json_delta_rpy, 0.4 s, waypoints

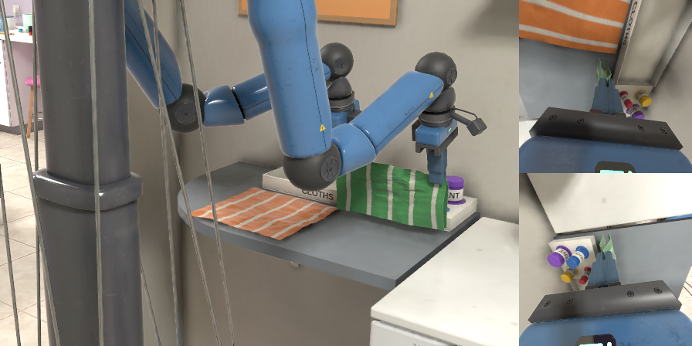R 493 -336 144, 25 0 -97, -97 0 -25, 3. L 495 -121 145, 25 0 -97, 97 0 25, 3. Base. Camera -838 -843 569, 78 55 -29, 58 -81 1

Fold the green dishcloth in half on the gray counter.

{"right": {"position": {"x": -51.5, "y": 0.5, "z": -61.5}, "rotation": {"roll": -0.1, "pitch": -0.1, "yaw": 0.0}, "grip": 0.06}, "left": {"position": {"x": -52.5, "y": 0.4, "z": -61.3}, "rotation": {"roll": 0.0, "pitch": -0.1, "yaw": 0.0}, "grip": 0.05}, "base": {"forward": -0.2, "left": -0.4, "turn_left": 0.0}}
